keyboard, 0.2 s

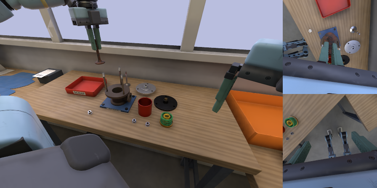R 196 150 128, 0 100 0, 70 0 -71, 110. L -177 107 472, 0 100 0, 71 0 71, 9. Camera 357, 0 58 81, 100 0 0

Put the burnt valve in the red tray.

L> a34 f25 w23 x9
